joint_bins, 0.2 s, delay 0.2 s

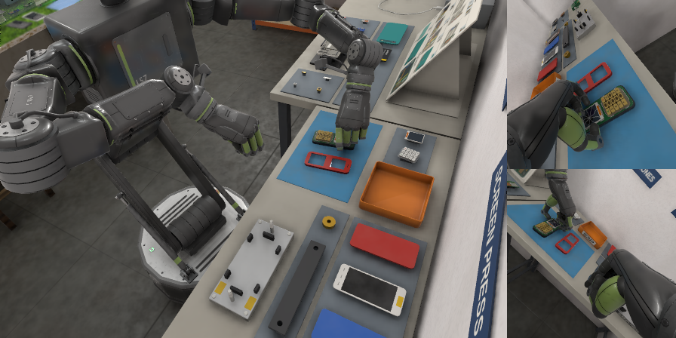R joints 101 30 -104 133 -137 71 -90, 401 -2 93, 16 8 -98, 88 43 18, 0, tips 21 44 81, 17 48 124, 6 44 75, -10 40 66, -23 39 60. L joints 64 54 -67 88 100 -62 -45, 511 228 6, 1 0 -100, -35 94 -1, 23, tips 17 -21 106, 17 -74 108, 6 -44 74, -10 -40 67, -21 -39 60. Torso joints 373. Base. Camera 822 -403 655, -49 47 -73, 76 65 -9

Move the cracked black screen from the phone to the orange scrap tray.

128 128 128 128 128 128 128 0 128 128 128 128 128 128 128 128 128 128 128 128 128 128 128 128 128 128 128 128 128 128 41 129 129 127 129 129 127 128 128 126 128 128 126 128 128 126 128 128 128 128
